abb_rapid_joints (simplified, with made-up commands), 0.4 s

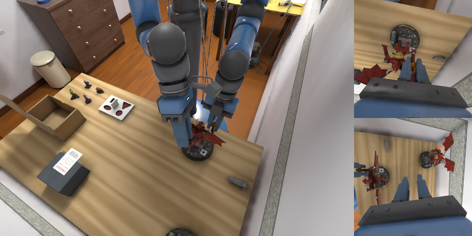R joints 0 2 119 0 -93 123, 529 -216 294, 48 0 -88, 74 -54 40, 24. L joints -38 10 90 2 -85 -8, 449 -85 167, 18 -19 -96, 72 69 0, 15. Torso joints 830. Base. Camera 726 -276 687, -55 13 -83, 28 96 -4
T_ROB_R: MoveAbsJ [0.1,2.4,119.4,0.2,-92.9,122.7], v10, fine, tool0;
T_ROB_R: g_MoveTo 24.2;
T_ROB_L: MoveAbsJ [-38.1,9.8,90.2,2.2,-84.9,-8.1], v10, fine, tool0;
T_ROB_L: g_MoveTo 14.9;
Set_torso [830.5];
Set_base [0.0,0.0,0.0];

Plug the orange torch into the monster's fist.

T_ROB_R: MoveAbsJ [0.1,2.5,119.1,0.3,-92.8,122.6], v10, fine, tool0;
T_ROB_L: MoveAbsJ [-38.0,9.8,88.6,2.2,-83.2,-8.3], v20, fine, tool0;
T_ROB_L: g_MoveTo 0.0;
Set_base [0.1,0.1,0.0];
